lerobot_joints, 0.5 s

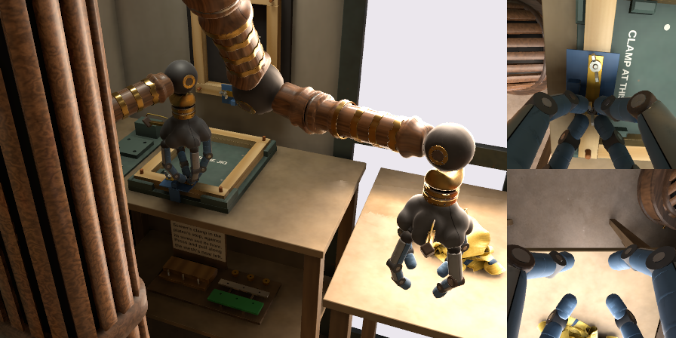R joints -17 39 113 114 145 95 25, 267 -607 137, 0 0 -100, 63 77 0, 65, tips 0 -42 179, 42 0 179, 0 42 179, -42 0 179. L joints -20 -7 -5 107 -1 -100 -100, 445 64 72, 0 0 -100, 57 82 0, 16, tips 0 18 178, 18 0 179, 0 -18 179, -18 0 179. Torso joints 605. Base. Camera -626 -723 895, 75 41 -52, 48 -88 -1
{"right_j1.pos": -17.1, "right_j2.pos": 38.8, "right_j3.pos": 112.5, "right_j4.pos": 113.8, "right_j5.pos": 144.5, "right_j6.pos": 95.3, "right_j7.pos": 24.5, "right_grip.pos": 33, "right_thumb_x.pos": 0.0, "right_thumb_y.pos": -42.5, "right_thumb_z.pos": 179.0, "right_index_x.pos": 42.1, "right_index_y.pos": -0.1, "right_index_z.pos": 178.6, "right_middle_x.pos": -0.3, "right_middle_y.pos": 41.8, "right_middle_z.pos": 178.6, "right_ring_x.pos": -42.0, "right_ring_y.pos": 0.2, "right_ring_z.pos": 178.7, "left_j1.pos": -19.8, "left_j2.pos": -6.7, "left_j3.pos": -5.3, "left_j4.pos": 106.5, "left_j5.pos": -0.5, "left_j6.pos": -99.7, "left_j7.pos": -100.0, "left_grip.pos": 8, "left_thumb_x.pos": 0.0, "left_thumb_y.pos": 18.0, "left_thumb_z.pos": 178.4, "left_index_x.pos": 18.2, "left_index_y.pos": 0.0, "left_index_z.pos": 178.8, "left_middle_x.pos": 0.4, "left_middle_y.pos": -18.0, "left_middle_z.pos": 179.1, "left_ring_x.pos": -18.2, "left_ring_y.pos": -0.5, "left_ring_z.pos": 178.9, "t1.pos": 604.6, "forward.pos": 0.0, "left.pos": 0.0, "turn_left.pos": 0.0}

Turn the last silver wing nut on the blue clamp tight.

{"right_j1.pos": -17.1, "right_j2.pos": 38.8, "right_j3.pos": 112.6, "right_j4.pos": 113.8, "right_j5.pos": 144.5, "right_j6.pos": 95.3, "right_j7.pos": 24.5, "right_grip.pos": 33, "right_thumb_x.pos": 0.0, "right_thumb_y.pos": -42.1, "right_thumb_z.pos": 178.6, "right_index_x.pos": 41.5, "right_index_y.pos": 0.0, "right_index_z.pos": 178.9, "right_middle_x.pos": -0.3, "right_middle_y.pos": 42.1, "right_middle_z.pos": 178.7, "right_ring_x.pos": -41.7, "right_ring_y.pos": 0.3, "right_ring_z.pos": 178.8, "left_j1.pos": -17.4, "left_j2.pos": -6.6, "left_j3.pos": -7.9, "left_j4.pos": 109.5, "left_j5.pos": -1.2, "left_j6.pos": -102.6, "left_j7.pos": -63.3, "left_grip.pos": 8, "left_thumb_x.pos": 0.0, "left_thumb_y.pos": 18.1, "left_thumb_z.pos": 178.4, "left_index_x.pos": 17.0, "left_index_y.pos": 0.3, "left_index_z.pos": 178.9, "left_middle_x.pos": 0.4, "left_middle_y.pos": -18.2, "left_middle_z.pos": 179.1, "left_ring_x.pos": -17.4, "left_ring_y.pos": -0.6, "left_ring_z.pos": 178.8, "t1.pos": 604.7, "forward.pos": 0.0, "left.pos": 0.0, "turn_left.pos": 0.0}
